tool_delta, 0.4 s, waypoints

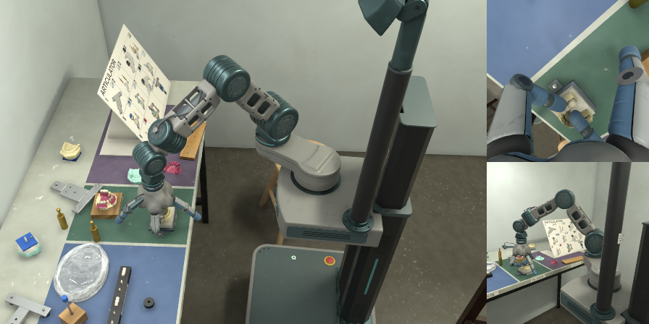R -232 1192 955, -1 100 1, -7 -1 100, 13, tips 0 -16 128, 115 0 146, 0 16 128, -116 0 145. Base. Camera 1221, 1 70 71, 100 -2 0

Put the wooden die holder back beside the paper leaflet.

R497508467501504492501t500500500i509500493m500499500r492500493 B500500500
